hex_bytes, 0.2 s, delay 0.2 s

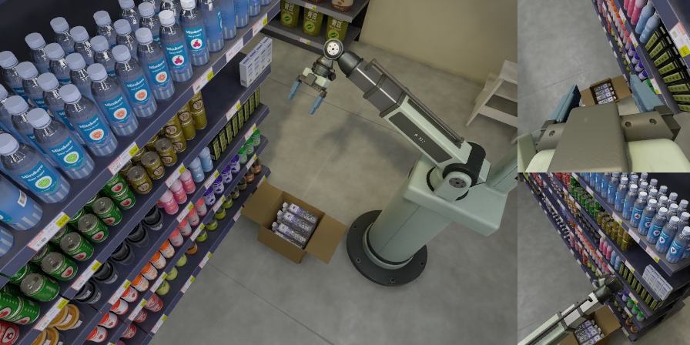R 150 921 888, -46 77 -45, -71 -2 70, 94. Camera 2028, -1 84 54, 100 1 0

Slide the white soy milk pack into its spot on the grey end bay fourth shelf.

68B95B6B77EC8AC807000
